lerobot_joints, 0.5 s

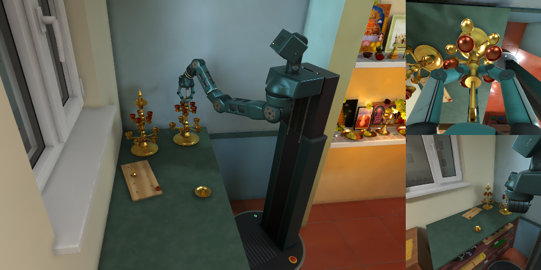R joints 73 70 67 18 -100 162, 287 -563 285, 0 1 -100, -70 72 0, 20, tips 0 -19 153, 16 9 152, -16 9 153. Torso joints 561. Base. Camera 948 925 1019, -40 -76 -51, -89 45 3
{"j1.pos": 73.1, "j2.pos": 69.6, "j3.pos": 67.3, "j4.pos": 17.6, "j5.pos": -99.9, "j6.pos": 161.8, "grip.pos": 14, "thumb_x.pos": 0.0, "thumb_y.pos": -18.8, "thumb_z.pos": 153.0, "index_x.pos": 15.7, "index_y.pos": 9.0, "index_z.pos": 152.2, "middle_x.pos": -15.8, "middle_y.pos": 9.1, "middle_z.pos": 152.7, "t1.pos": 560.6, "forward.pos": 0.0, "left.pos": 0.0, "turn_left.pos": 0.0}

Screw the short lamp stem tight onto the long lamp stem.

{"j1.pos": 75.0, "j2.pos": 71.9, "j3.pos": 61.2, "j4.pos": 29.6, "j5.pos": -102.4, "j6.pos": 146.1, "grip.pos": 20, "thumb_x.pos": 0.0, "thumb_y.pos": -23.9, "thumb_z.pos": 152.9, "index_x.pos": 19.7, "index_y.pos": 11.6, "index_z.pos": 152.1, "middle_x.pos": -20.0, "middle_y.pos": 11.8, "middle_z.pos": 152.6, "t1.pos": 560.7, "forward.pos": 0.0, "left.pos": 0.0, "turn_left.pos": 0.0}
